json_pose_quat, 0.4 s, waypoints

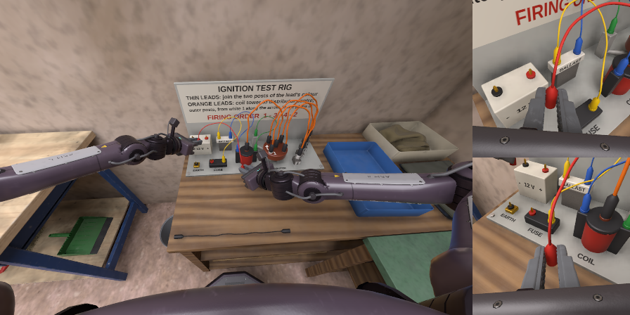R 518 -58 145, 72 46 -52, 56 -83 6, 13. L 665 137 170, 69 -50 -52, -61 -79 -5, 13. Base. Head -3 48. Camera 135 -4 646, 66 -4 -75, -6 -100 0
{"right": {"position": [0.518, -0.058, 0.145], "rotation": [0.121, -0.829, -0.270, -0.475], "gripper": 0.013}, "left": {"position": [0.665, 0.137, 0.170], "rotation": [0.139, 0.820, -0.294, 0.470], "gripper": 0.013}, "base": [0.000, 0.000, 0.000], "head": [-0.058, 0.839]}

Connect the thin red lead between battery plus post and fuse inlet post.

{"right": {"position": [0.562, -0.011, 0.143], "rotation": [0.118, -0.824, -0.186, -0.522], "gripper": 0.000}, "left": {"position": [0.748, 0.127, 0.169], "rotation": [0.140, 0.815, -0.215, 0.520], "gripper": 0.000}}
